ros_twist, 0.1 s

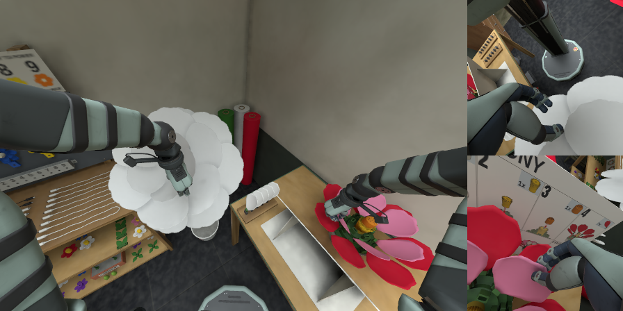R 404 -387 237, 1 -50 -86, 3 86 -50, 0, tips 13 31 105, 21 44 105, 6 44 106, -9 36 47. L 421 193 398, 39 32 -86, 62 60 51, 31, tips 13 -18 104, 20 -61 106, 5 -61 105, -8 -34 55. Base. Camera 136 1 825, 71 2 -71, 3 -100 0

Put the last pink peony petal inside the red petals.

right_twist: {linear: {x: 0.000, y: 0.000, z: 0.000}, angular: {x: 0.00, y: 0.00, z: 0.00}}
right_gripper: {position: 0.000}
right_thumb: {thumb_x: 0.000, thumb_y: 0.000, thumb_z: 0.000}
right_index: {index_x: 0.002, index_y: 0.010, index_z: 0.003}
right_middle: {middle_x: 0.000, middle_y: 0.000, middle_z: 0.000}
right_ring: {ring_x: 0.000, ring_y: 0.000, ring_z: 0.000}
left_twist: {linear: {x: 0.000, y: 0.000, z: 0.000}, angular: {x: 0.00, y: 0.00, z: 0.00}}
left_gripper: {position: 0.031}
left_thumb: {thumb_x: 0.000, thumb_y: 0.000, thumb_z: 0.000}
left_index: {index_x: 0.000, index_y: 0.000, index_z: 0.000}
left_middle: {middle_x: 0.000, middle_y: 0.000, middle_z: 0.000}
left_ring: {ring_x: 0.000, ring_y: 0.000, ring_z: 0.000}
cmd_vel: {linear: {x: 0.000, y: 0.000}, angular: {z: 0.00}}
